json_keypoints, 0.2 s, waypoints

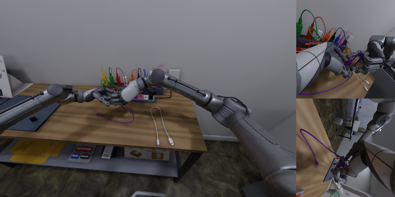R 531 208 182, 29 85 -43, -95 31 -2, 15, tips 15 28 134, 17 73 136, 7 47 80, -11 43 71. L 535 217 160, -28 -89 -36, -95 30 0, 3, tips 18 -39 122, 19 -66 123, 7 -49 67, -11 -46 60. Base. Head 4 42. Camera 139 8 553, 74 5 -67, 7 -100 0
{"right": {"points": [496.2, 105.5, 234.4, 547.6, 202.4, 182.6, 513.9, 213.5, 181.9], "thumb": [14.9, 28.3, 134.2], "index": [16.7, 72.8, 135.7], "middle": [6.9, 47.2, 80.4], "ring": [-10.8, 43.4, 71.5]}, "left": {"points": [568.8, 323.3, 202.8, 523.9, 220.1, 159.8, 545.4, 213.2, 159.7], "thumb": [17.7, -38.6, 121.6], "index": [19.0, -66.0, 122.9], "middle": [6.9, -48.8, 67.4], "ring": [-10.7, -46.1, 60.4]}, "base": [0.0, 0.0, 0.000], "head": [0.074, 0.737]}

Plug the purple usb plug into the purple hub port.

{"right": {"points": [497.5, 109.5, 240.8, 549.7, 203.1, 184.1, 516.5, 214.3, 182.8], "thumb": [15.3, 28.7, 134.4], "index": [16.6, 72.9, 135.6], "middle": [6.9, 46.6, 80.7], "ring": [-10.8, 43.4, 71.0]}, "left": {"points": [568.5, 323.0, 203.1, 524.9, 219.4, 160.0, 544.0, 213.3, 159.9], "thumb": [19.4, -53.0, 116.6], "index": [21.2, -51.9, 116.5], "middle": [6.9, -48.3, 67.2], "ring": [-10.7, -46.1, 60.3]}, "base": [0.0, 0.2, 0.000], "head": [0.073, 0.737]}
